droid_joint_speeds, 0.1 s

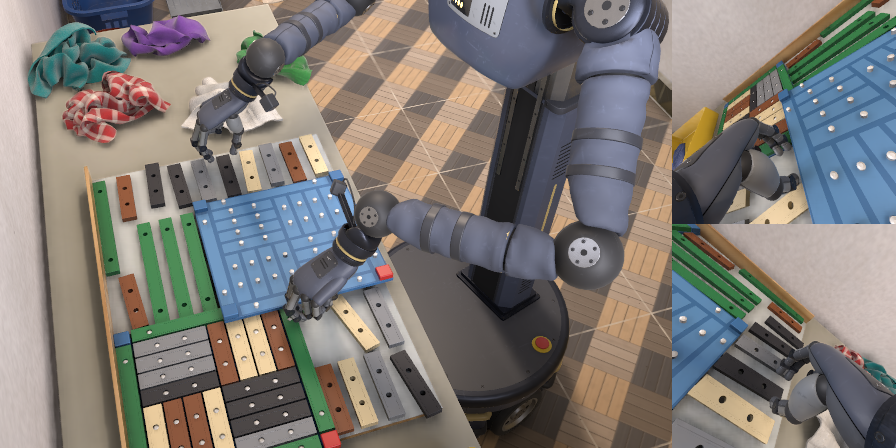R joints -5 35 -14 113 7 -67 45, 460 -312 788, 3 -1 -100, 96 -29 3, 32, tips 15 23 124, 24 71 125, 6 70 125, -10 40 66, -21 39 59. L joints 40 36 -74 101 16 -62 64, 512 110 778, 0 -1 -100, -99 15 0, 34, tips 15 -22 125, 24 -71 125, 6 -71 125, -10 -40 66, -22 -39 60. Torso joints 735. Base. Camera 909 758 1810, -38 -56 -74, -83 56 0

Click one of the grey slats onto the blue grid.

[0.00, 0.00, 0.00, 0.00, 0.00, 0.00, 0.00, 0.66, 0.000, 0.000, 0.000, 0.000, 0.000, 0.000, 0.000, 0.000, 0.000, 0.000, 0.000, 0.000, 0.000, 0.000, 0.000, -0.02, -0.11, -0.01, 0.01, -0.06, -0.11, 0.04, 0.64, 0.000, 0.000, 0.000, 0.000, 0.000, 0.000, 0.000, 0.000, 0.000, 0.000, 0.000, 0.000, 0.000, 0.000, 0.000, 0.000, 0.000, 0.000, 0.00]
